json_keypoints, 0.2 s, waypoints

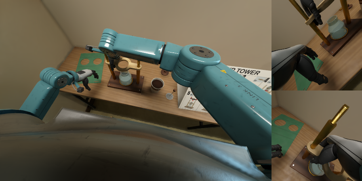R 457 216 925, -21 21 -95, 97 -2 -22, 0, tips 15 30 127, 21 54 123, 6 35 105. L 362 340 852, 0 0 -100, -99 11 0, 77, tips 15 -1 125, 21 -92 125, 4 -92 126. Base. Camera 125 12 1350, 43 9 -90, 20 -98 0
{"right": {"points": [482.5, 190.4, 1039.4, 447.0, 215.7, 927.2, 466.5, 215.3, 922.7], "thumb": [14.7, 30.1, 126.8], "index": [20.6, 54.1, 123.5], "middle": [5.6, 35.1, 104.8]}, "left": {"points": [361.4, 339.6, 972.1, 313.7, 345.1, 852.0, 409.7, 334.2, 852.2], "thumb": [14.6, -0.5, 124.5], "index": [21.0, -92.0, 125.3], "middle": [3.7, -92.2, 125.6]}, "base": [0.0, 0.0, 0.000]}

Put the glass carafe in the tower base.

{"right": {"points": [483.7, 189.4, 1038.8, 447.7, 214.9, 926.7, 468.1, 214.5, 922.1], "thumb": [14.6, 28.9, 126.8], "index": [20.6, 55.0, 123.5], "middle": [5.6, 36.6, 105.4]}, "left": {"points": [361.8, 339.4, 971.8, 314.2, 344.9, 851.7, 409.9, 334.0, 851.9], "thumb": [14.7, -0.6, 124.5], "index": [20.9, -91.9, 125.3], "middle": [3.7, -92.4, 125.6]}, "base": [0.0, 0.1, 0.000]}
